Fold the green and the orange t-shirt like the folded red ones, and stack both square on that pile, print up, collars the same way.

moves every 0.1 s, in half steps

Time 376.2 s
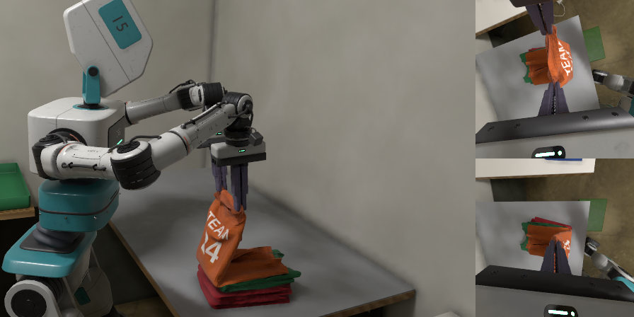C516 R509617542510599504408511463004e452577490 L497617575517598489408511463004e465564653

R526512512498500501500 L528512511
R528514511498500501500 L528514511499500503500
R528516511498500501500 L525516510e503506501
R525516510499500503500 L525516510501500502500e502504499
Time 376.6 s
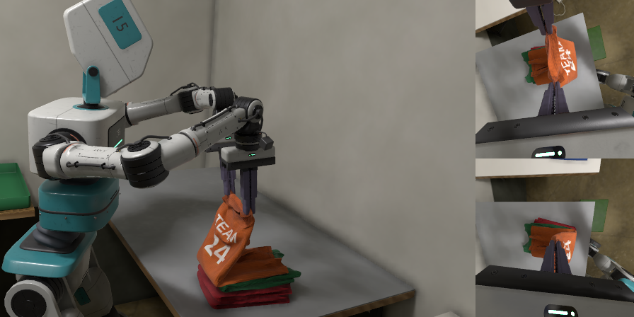C516 R515620545509600503407509463004e456577495 L502620577515598488408510463004e466567654

R525518510497500504500 L525514510501500502500
R525518510 L525518510499500503500
R525520510 L525520510499500503500
R524518508498500501500 L523520511
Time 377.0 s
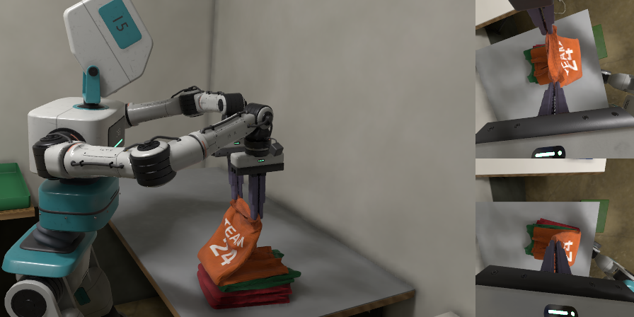C516 R521624547508600501407508463004e459578500 L508624579513598488408508463004e466569654

R522518509 L521518508499500503500
R520520510498500501500 L521518508
R520522508498502501500 L520522508499500503500
R520522508499500503500 L520522508
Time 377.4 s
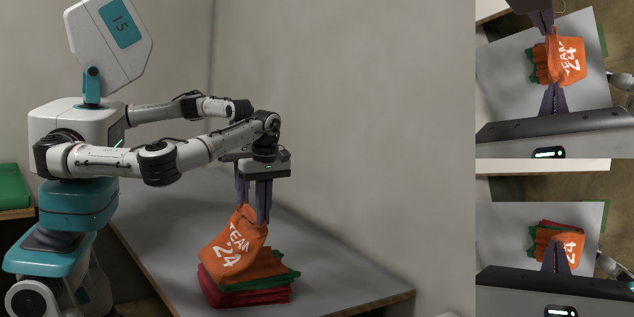C516 R525629549506600500407506464004e462580505 L512629581511599488407506463004e467572654

R520524508499500503500 L520524510499500503500
R520524508496500502500 L520524508
R519524507 L519524507
R516524506498500501500 L517526507499500503500
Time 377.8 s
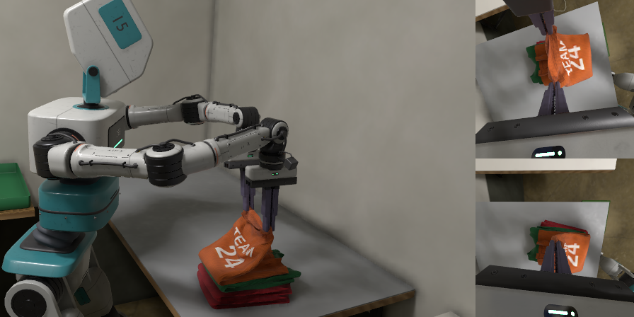C516 R529634551505600499407504463004e465582510 L517634583510599487407505463004e468576654

R516526506 L516526506
R517526507498500501500 L516524506
R514526507499500503500 L514526507499500503500
R513524505499500503500 L514526507
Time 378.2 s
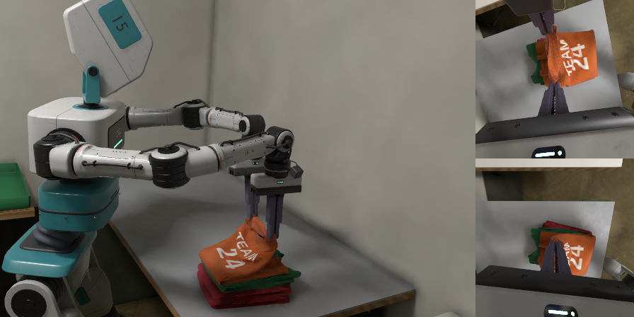C516 R533640552503600498407502464004e467584515 L520640585508599487407502463004e469580653

R513524505498500501500 L513524505
R511524504496500502500 L511524504499502503500
R509524505 L509524505
R509524505497500504500 L509524505499500503500
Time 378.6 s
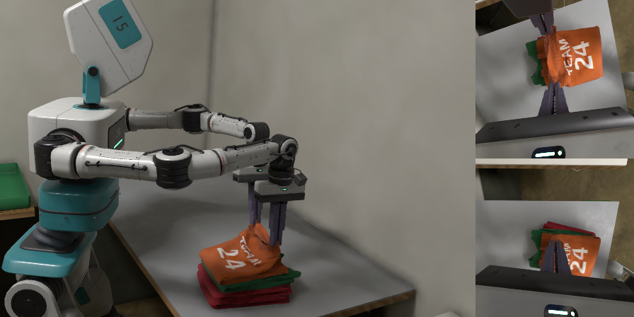C516 R535645553502600497407501463004e468586519 L522645585506599486407501464004e469583652

R508524503 L509522505499500503500e501506493
R508522503496500502500 L508522503497500504500
R508522503 L508522503
R508522503499500503500 L505522502499500503500
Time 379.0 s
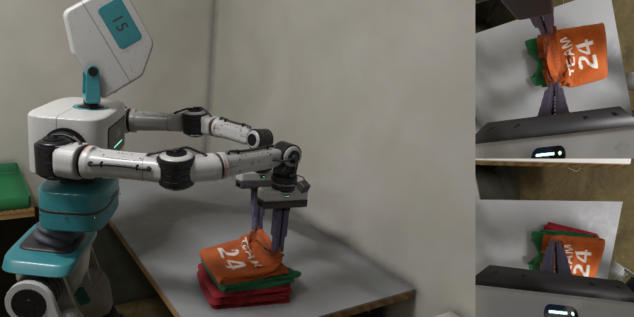C516 R537650554500600495407498463004e469588524 L524650586504599485407499464004e469585651

R505522502499500503500 L505522502499500503500
R504520500496500502500 L505520502499500503500
R503512501
hold
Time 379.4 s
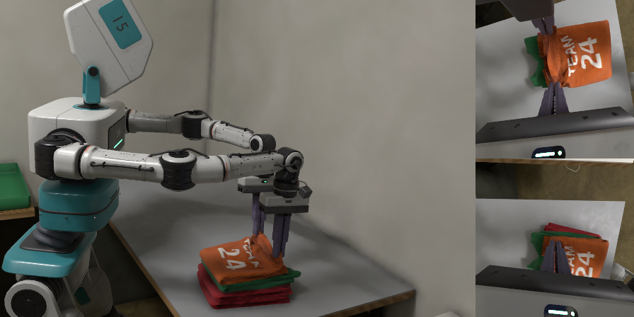C516 R538654554499600493407497463004e470590528 L525653587503599484407497463004e469588649

hold
R500500500501500502500 L500500500
R500500500
hold
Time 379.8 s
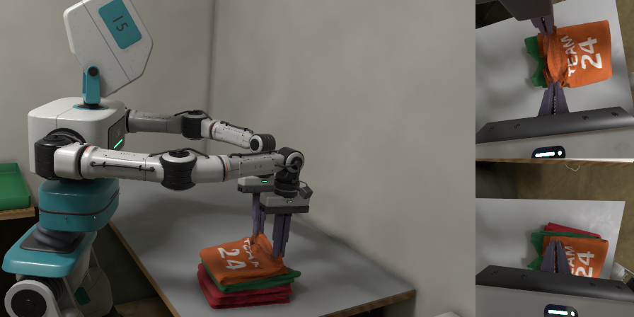C516 R538654554498600494407496463004e470590529 L525653587503599484407497463004e469588649

hold
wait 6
R502500499 L503502501
R503502501 L506502504
R505504502 L506502504
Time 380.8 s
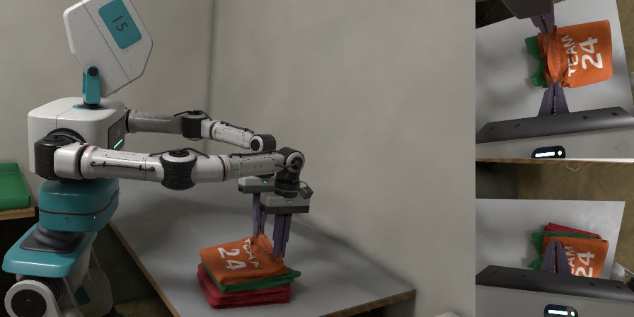C516 R538654554498600494407496463004e470590529 L526654587503599484407497463004e469588649

R505504502 L506502504498500501500
R504504500 L507504505
R505504502 L510504506
R505504502 L509502505
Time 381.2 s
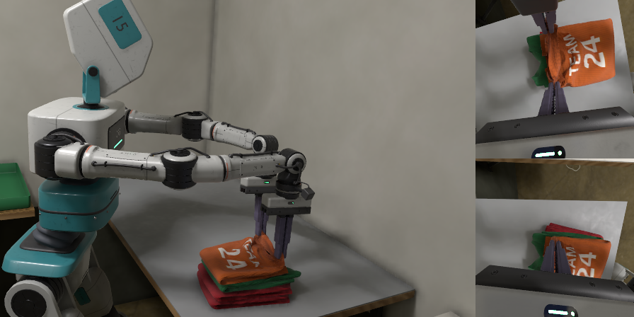C516 R539655554498600494407496463004e470590532 L527654588503599484407497463004e469588648

R505502502 L509502505
R504502500 L509502505498500501500
R505502502 L507504505
R504504500 L506504504
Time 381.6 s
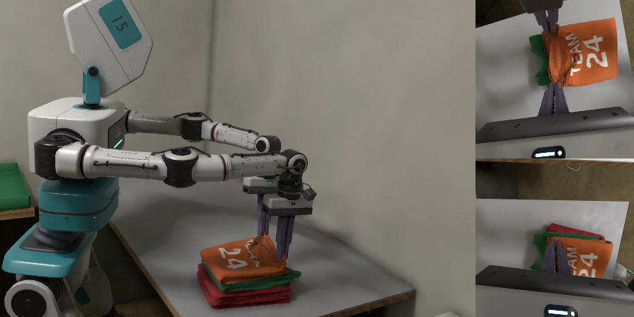C516 R540655555498600494407496463004e470590535 L529655589502598483407496464004e469589647

R503502501 L506502504
R503502501
hold
hold
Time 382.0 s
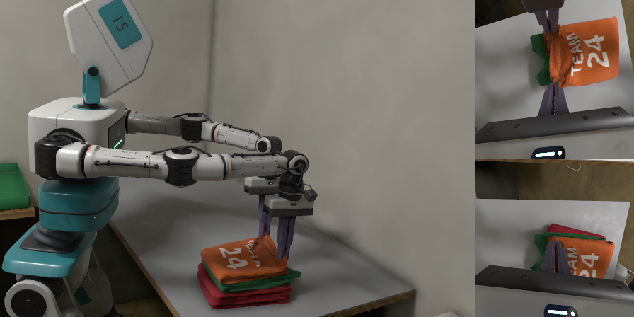C516 R541656555498600494407496463004e470590537 L530655589502598483407496464004e469589647

hold
hold
hold
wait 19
R500500500499500498511 L501500502500500500511
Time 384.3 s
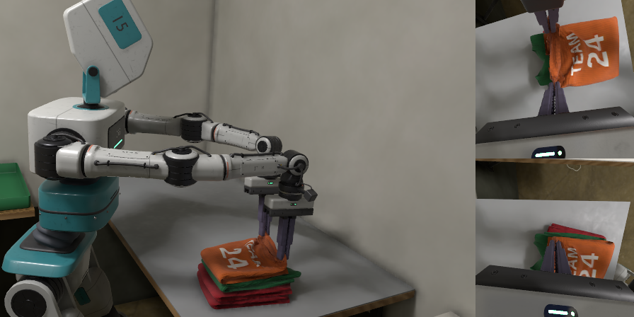C516 R541655555498600494407496463004e470590537 L530655589502598483407496464004e469589647

R504500500502500495500 L506500504500500496500
R509502500504500494522 L512500506501500493522
R512500503504500494500 L514500507503500492500
R515496508503500492511 L516498506503498492505
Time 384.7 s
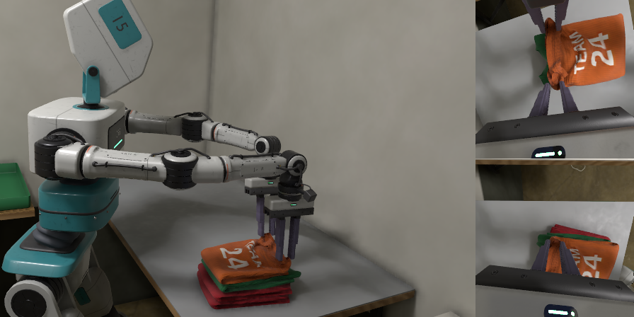C516 R543656555503600496407501463026e470591533 L532655590507598484407500464026e469589648

R512494506503500492500 L511494504503498492500
R504492500502500495500e497490475 L505492502502500495500e499496507
R502492499502500495500 L503490501502500495500e500486509
R500490500502498495503 L500490500502500495503e502486508
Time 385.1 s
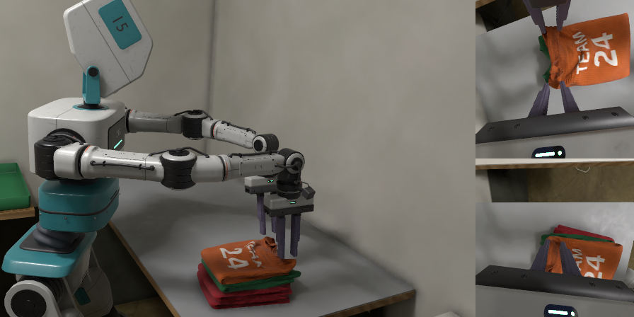C516 R544654556508600497407507463030e470589529 L534653591513598486407506463031e469587650

R500488500 L500488500
R502484499503500496500 L500486500501500497500
R501482502503500496500 L500484500503500496500
R500480500503500496503 L498482501502498495503
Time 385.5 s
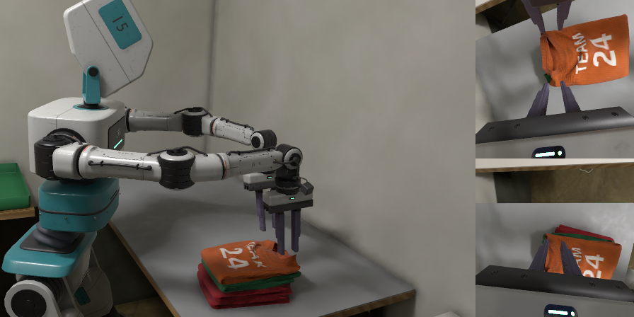C516 R544650556511599499408510463033e469588525 L534650591515598487408509463034e469585651

R499480498501500497500 L497482499
R499482498500500496500 L498482501501500497500
R497480499 L497480499501500497500
R498478496503500496503 L496478500501500497500
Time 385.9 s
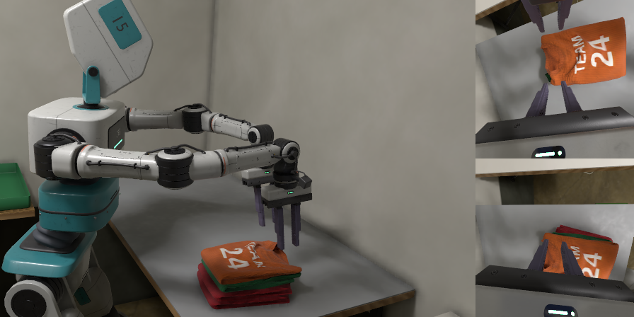C516 R544646555514599499408513463036e469586522 L533646591518598488408512462034e469583653

R497478499 L496480500501500497500
R497482499501500497500 L497482499501500497503
L497490499501500497500
R500498500
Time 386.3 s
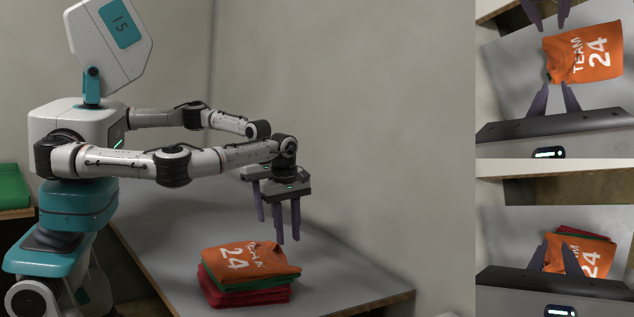C516 R544643555516599500408515463036e468585519 L532643591520597489408514462034e469581654

R500500500 L500500500
hold
hold
hold
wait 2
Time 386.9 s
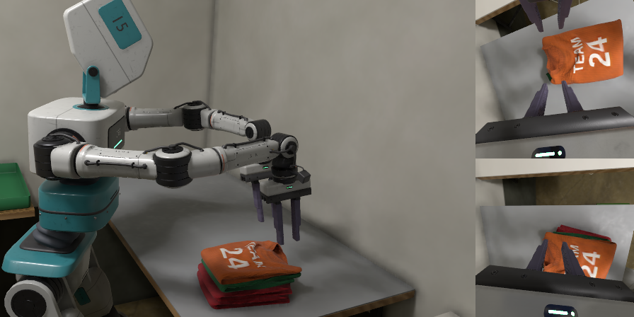C516 R544643555515599500408514463036e468585519 L532643591520597489408514462037e469581654

R498492492502500499503 L492500488498500501500
R494482483504500500506 L484502476495500503500
R493478477504500500500 L479502470493502503500
R493478477504500500510 L479502470493502503497
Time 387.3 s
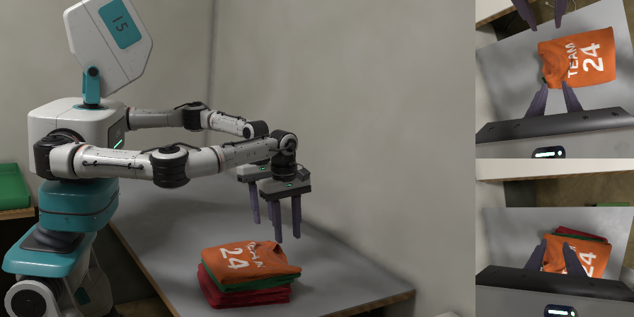C516 R543639551516599503408516464046e467584515 L529643586518597485408511463037e469581654

R491478476 L480502472493500503500
R490478474504500500505 L480502472492500506500
R488480470504500500500 L483502473492502506500
R486482471504500500503 L483504475493502503500
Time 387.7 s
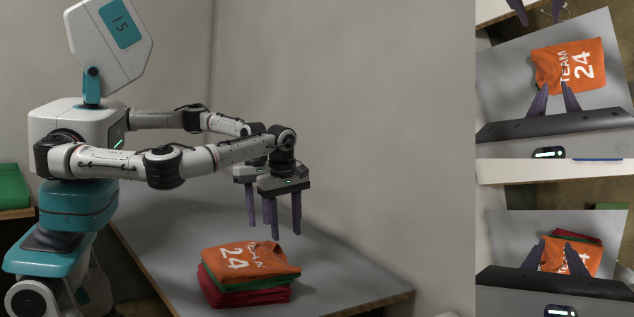C516 R540635545516599506408517464054e464583509 L525644580514597479407506463034e469583653

R484482472504498500500 L486508476493500503500
R484484470505498502504 L488512479495500503500e498504501
R481486469505500502500 L489516481495502503500
R479488470504500503503e484492470 L490518483495502503497
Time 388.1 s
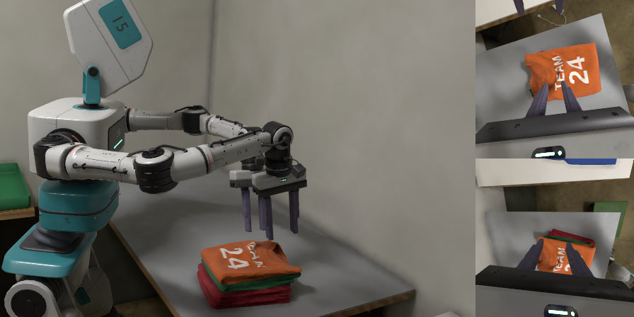C516 R536631539515598510408518464061e461583502 L522646575512596475407502463034e469584652

R480490472504500503500 L490522485496500502500
R481492474504500503503 L494522487496500500500
R482494476504500503500 L497522488496500502500
R485494478503500501500 L498520492496500502500
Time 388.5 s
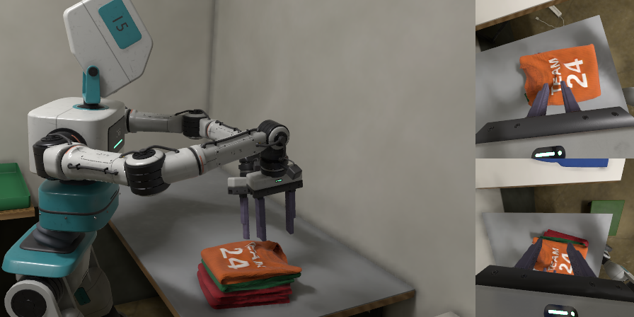C516 R532629533514598512408517465064e457582496 L521651572511595472407500463031e469587652

R491496486
L500504500
hold
hold
hold
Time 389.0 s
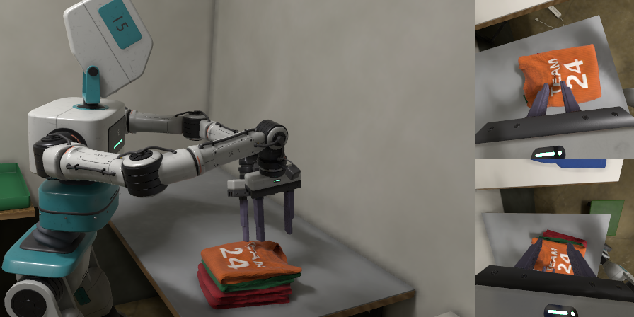C516 R532629532514598513408517465064e456582494 L521652572511595471407500463031e469589652

L500504500
L500510500
L500512500
L500512500
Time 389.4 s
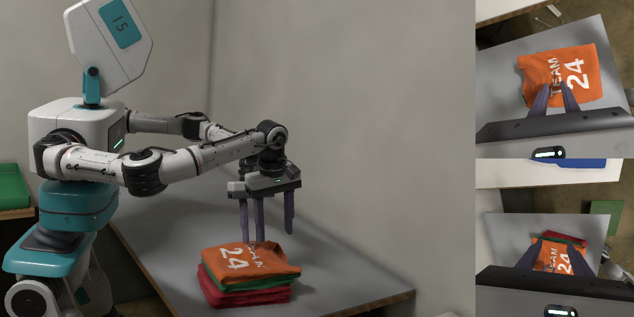C516 R532629532514598513408517465064e456582494 L521654572511595472407500463031e469589652

L499512498
L499512498
L500512500
L500510500
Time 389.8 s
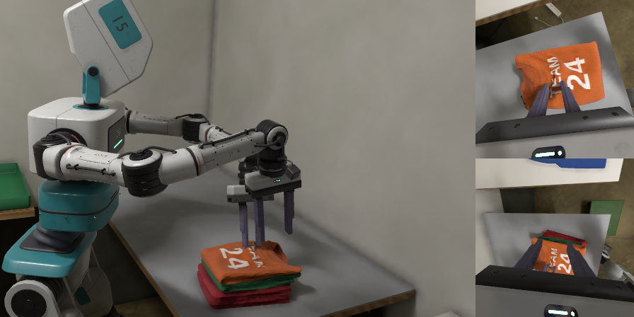C516 R532629532514598513408517465064e456582494 L521657572511595472407500463031e469591652

L500510500500500500497
L500512500
L500512500
L500512500500500500496
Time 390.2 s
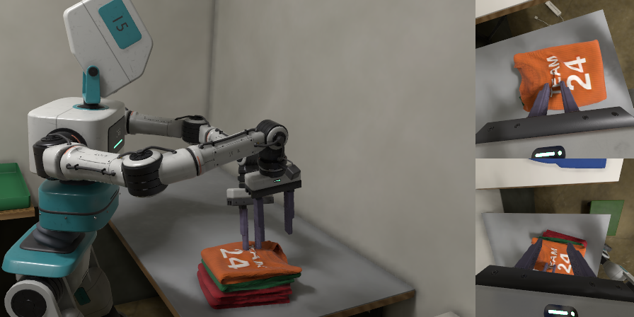C516 R532629532514598513408517465064e456582494 L521659572511595471407500463027e469592652

L500512500
L500512500500500500503
L500510500
L500510500
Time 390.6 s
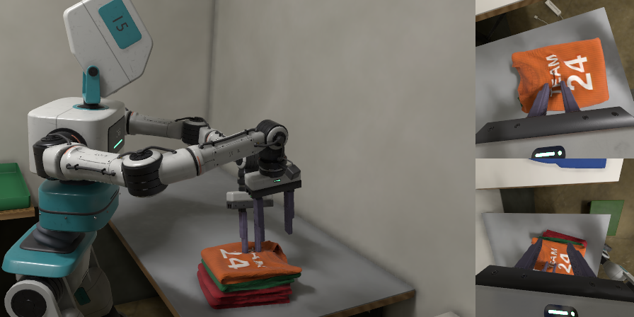C516 R532629532514598513408517465064e456582494 L521662572511595471407500463030e469594652

L500510500
hold
hold
hold
hold
hold
hold
hold
L500502500
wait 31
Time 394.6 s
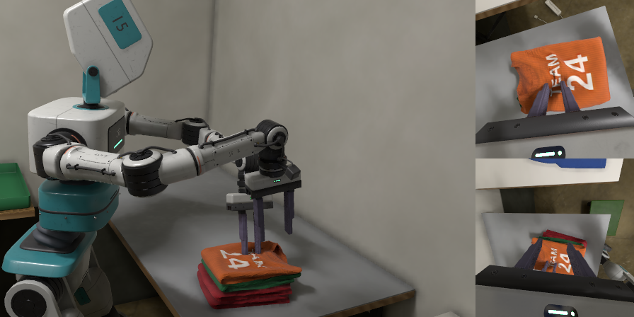C516 R532629532514598513408517465064e456582494 L521663572511595471407500463030e469594652

L500484500
L500470500
L499462503502500499500e503472501
L499458503
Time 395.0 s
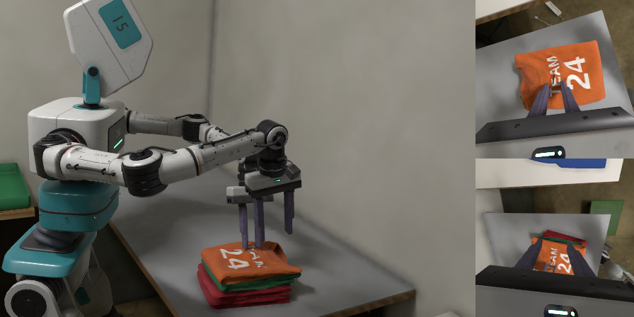C516 R532629532514598513408517465064e456582494 L521656572511595472407500463030e469591652

L500458504503500501500
L498458505504500500507
L495456509506500499500
L489456514510498497513
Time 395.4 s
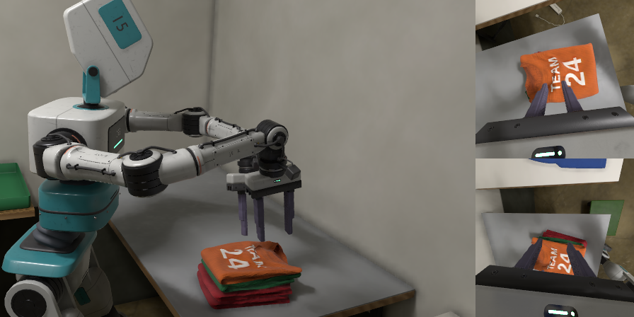C516 R532629532514598513408517465064e456582494 L520648573511596475407501463036e469586652

L486456522511498495500
L484458527513500494506
L482460531513498496500e495462513
L480464532513498498505e493460517
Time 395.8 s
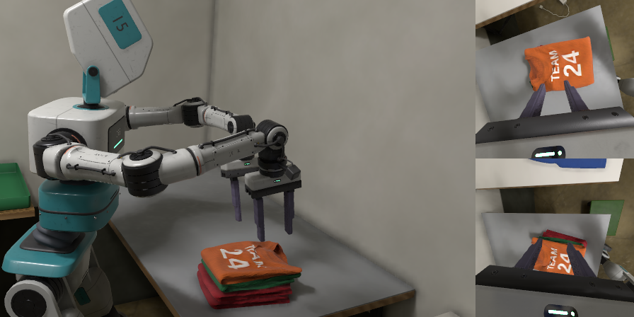C516 R532629532514598513408517465064e456582494 L516638580516598485408509462054e468578655

L480468532510500497500e496472520
L481472534508500498504e496478524
L481476534508500498500
L479478535508498498503
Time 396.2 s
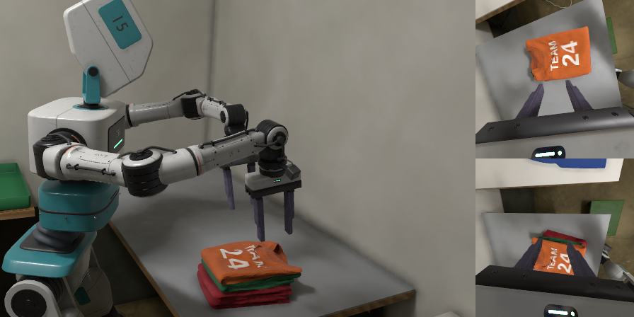C516 R532629532514598513408517465064e456582494 L512632587518598491408514463061e467572660

L478482533505498497500
L479484535505500497503
L481488535506500499500
L483490530506500499500
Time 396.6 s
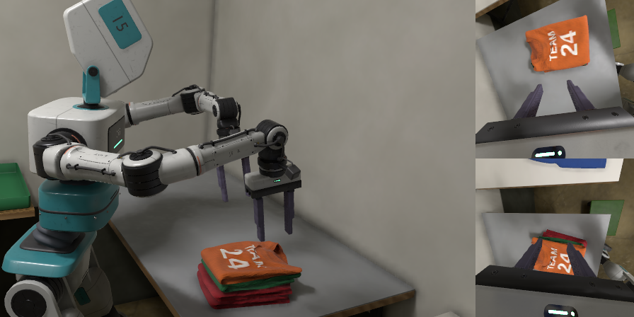C516 R532629532514598513408517465064e456582494 L507628595520598496409517463064e466569667

L489494519
hold
hold
hold
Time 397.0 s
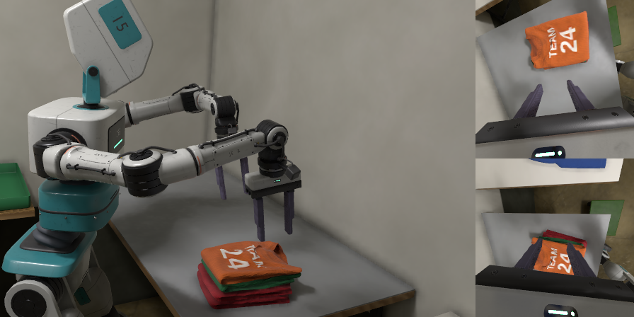C516 R532629532514598513408517465064e456582494 L506628596520598497409517463064e466568668

hold
R497494490502500499511 L494496510502500499511
R497488479501500497524 L484490519504500498525
R496484473501500497500 L481486525503500496500
